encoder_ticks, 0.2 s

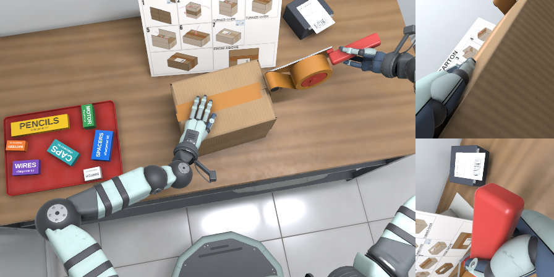R joints 105 55 59 50 28 -50 43, 655 -396 269, 48 88 -7, 32 -24 -92, 15, tips 13 25 104, 18 51 105, 4 55 105, -10 51 102. L joints 89 34 69 113 13 50 -71, 545 14 145, 39 -18 -90, -81 39 -43, 24, tips 42 -88 62, 23 -121 81, 4 -129 85, -14 -122 82. Torso joints 782. Base. Camera 231 59 1222, 25 -5 -97, -18 -98 1
3245,2671,2720,2615,2367,1476,2537,15,13,25,104,18,51,105,4,55,105,-10,51,102,3057,2439,2838,3329,2191,2613,1239,24,42,-88,62,23,-121,81,4,-129,85,-14,-122,82,782,0,0,2048

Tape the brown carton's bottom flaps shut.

3405,2659,2638,2721,2469,1592,2495,0,18,53,92,17,37,99,4,40,98,-9,46,101,3053,2434,2842,3318,2229,2596,1261,9,41,-88,63,23,-115,87,3,-121,93,-14,-118,86,781,0,0,2048
